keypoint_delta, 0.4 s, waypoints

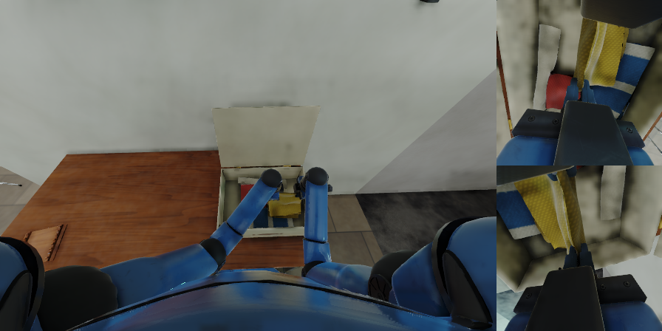R 244 732 371, -3 98 19, -4 -19 98, 9. L 121 731 367, 16 97 20, 4 20 -98, 10. Base. Camera 873, 0 80 60, 100 0 0

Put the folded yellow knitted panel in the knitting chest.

R498543542502500481502506473 L499543541500500483500506475 B500500500
